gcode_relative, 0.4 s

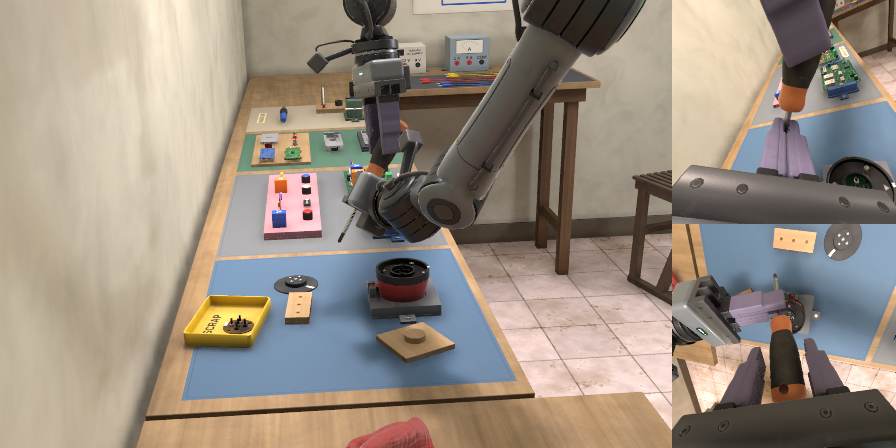R 365 -9 245, -6 22 -97, 23 -95 -23, 47. L 405 20 172, 23 -95 -23, -83 -7 -55, 5. Base. Camera 505 1176 544, -5 -94 -33, -100 7 -4

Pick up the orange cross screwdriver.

T2 G91 G1 X-19.9 Y-3.8 Z-3.6 A-3.3 B15.8 C3.4 S0.0
